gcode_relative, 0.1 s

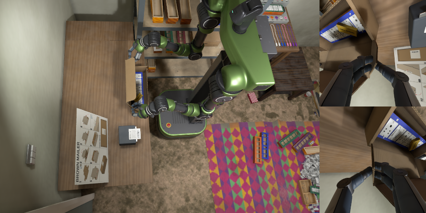R 508 -172 975, 49 44 -75, -54 83 14, 0, tips 0 -7 144, 12 8 146, -12 7 145. L 505 179 978, 50 -43 -75, 53 84 -13, 0, tips 0 8 144, 12 -6 145, -12 -7 146. Base. Camera 562 626 2367, -15 -31 -94, -99 9 13

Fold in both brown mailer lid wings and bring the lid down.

T1 G91 G1 X-4.9 Y3.7 Z-1.3 A-0.6 B-1.6 C-5.5 S0.0
T2 G91 G1 X-4.0 Y-3.5 Z-0.3 A0.5 B-1.6 C5.3 S0.0
